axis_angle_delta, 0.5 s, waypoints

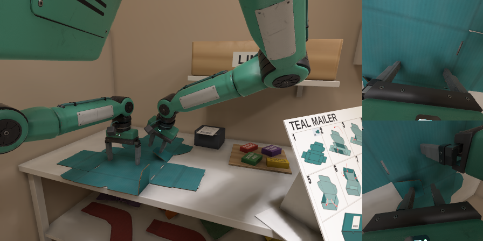R 644 -126 51, 38 29 -88, 30 86 41, 40. L 600 -6 15, 0 0 -100, 29 96 0, 109. Base. Camera -163 -215 377, 97 -1 -26, -1 -100 2

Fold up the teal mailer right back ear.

right position: -2.0 1.3 0.1; rotation: -0.67 0.72 0.19 11.9; gripper: 6.0
left position: 1.2 1.6 2.4; rotation: -0.76 -0.52 -0.39 2.7; gripper: 5.6
base: 0.0 0.0 0.0
